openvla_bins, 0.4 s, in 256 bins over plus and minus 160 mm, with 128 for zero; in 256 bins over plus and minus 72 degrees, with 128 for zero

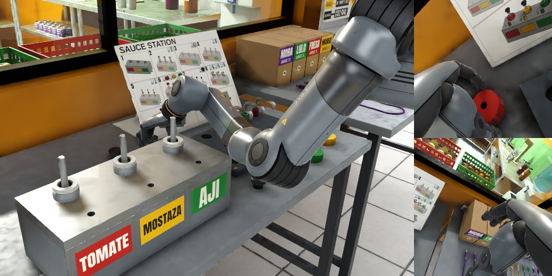R 346 -503 1257, -2 91 42, -49 -38 79, 96, tips 17 -13 122, 29 106 123, 6 107 125, -18 107 121. L -130 33 1153, -3 90 42, 84 25 -47, 70, tips 16 -3 123, 27 -90 125, 6 -90 124, -13 -40 67. Base. Camera 543, 3 -90 -43

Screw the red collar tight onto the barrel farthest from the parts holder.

128 128 128 128 128 128 255 128 128 128 128 128 128 128 128 128 128 128 128 128 128 128 128 128 128 161 129 123 128 127 133 128 128 132 128 128 128 128 128 128 128
